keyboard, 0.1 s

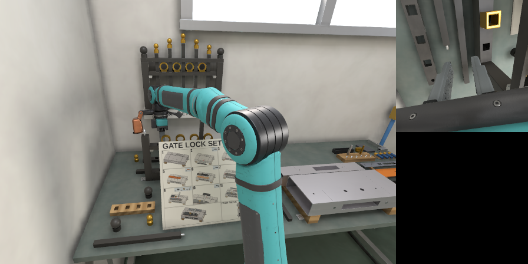R -152 472 830, 5 98 -19, 25 -20 -95, 29. Base. Camera 615, 1 44 90, 100 -3 0

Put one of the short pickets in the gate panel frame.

> f16 s3 e1
